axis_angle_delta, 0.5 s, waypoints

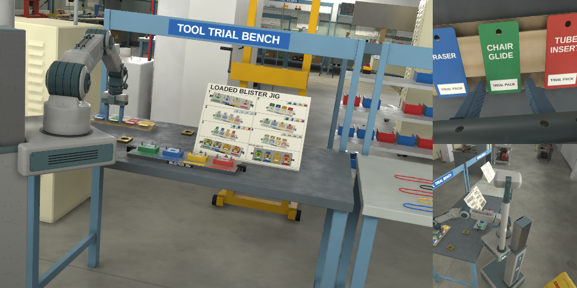R 537 500 865, -1 1 -100, 58 -82 -1, 56. Base. Camera -677 -1470 1423, 66 70 -26, 74 -66 11

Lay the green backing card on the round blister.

position: 0.0 0.1 -0.1; gripper: 4.0
base: 0.0 0.0 0.0
